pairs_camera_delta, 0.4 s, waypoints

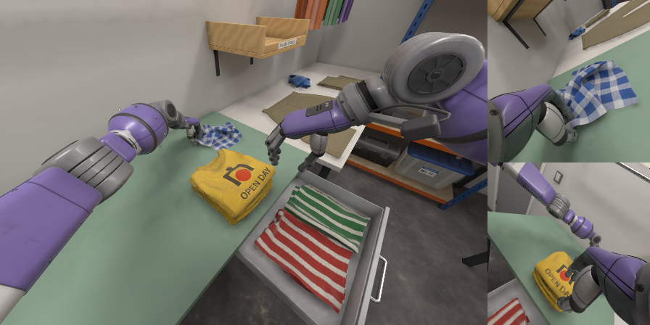R 96 0 344, -8 69 72, -94 -30 18, 41, tips 15 19 124, 21 75 125, 4 75 125, -13 76 121. L -207 -100 717, 2 66 75, -30 72 -62, 16, tips 15 -28 124, 21 -61 125, 4 -58 125, -13 -58 122. Base. Head 0 45. Camera 1251, 0 -71 -71

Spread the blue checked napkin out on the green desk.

R: position x=+0 y=+0 z=+0 grip=-1 thumb thumb_x=+0 thumb_y=+0 thumb_z=+0 index index_x=+0 index_y=+0 index_z=+0 middle middle_x=+0 middle_y=+0 middle_z=+0 ring ring_x=+0 ring_y=+0 ring_z=+0 | L: position x=+1 y=-2 z=+5 rotation rx=+0.2 ry=+0.0 rz=+0.0 grip=-13 thumb thumb_x=+0 thumb_y=-7 thumb_z=+0 index index_x=+0 index_y=+6 index_z=+0 middle middle_x=+0 middle_y=+8 middle_z=+0 ring ring_x=+0 ring_y=+9 ring_z=+0 | base forward=+0 left=+0 turn_left=+0.0
